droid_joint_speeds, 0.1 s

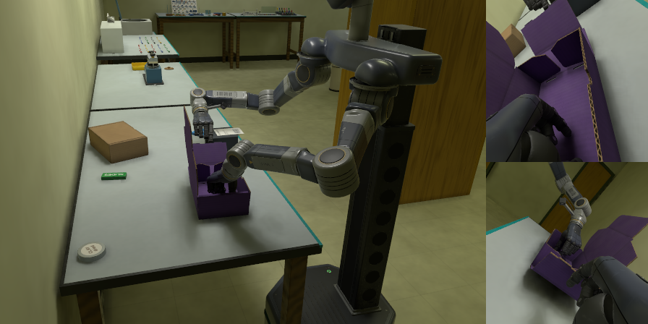R joints 63 55 -66 63 114 -99 -92, 458 -271 77, 1 46 -89, 0 89 46, 46, tips 15 5 125, 15 89 126, 6 44 73, -10 40 65, -21 39 59. L joints 45 72 -103 94 86 -44 -25, 456 64 18, 0 -1 -100, -33 94 -1, 18, tips 15 -23 125, 15 -68 126, 6 -43 74, -10 -40 66, -22 -39 59. Torso joints 542. Base. Camera 677 1198 677, -22 -89 -41, -97 23 2

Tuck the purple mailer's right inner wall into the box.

[-0.05, -0.15, 0.02, 0.19, 0.00, 0.12, 0.17, 0.52, 0.000, 0.012, -0.002, 0.000, 0.000, 0.000, 0.000, 0.000, 0.000, 0.000, 0.000, 0.000, 0.000, 0.000, 0.000, 0.00, 0.00, 0.00, 0.00, 0.00, 0.00, 0.00, 0.85, 0.000, 0.000, 0.000, 0.000, 0.000, 0.000, 0.000, 0.000, 0.000, 0.000, 0.000, 0.000, 0.000, 0.000, 0.000, 0.000, 0.000, 0.000, 0.00]
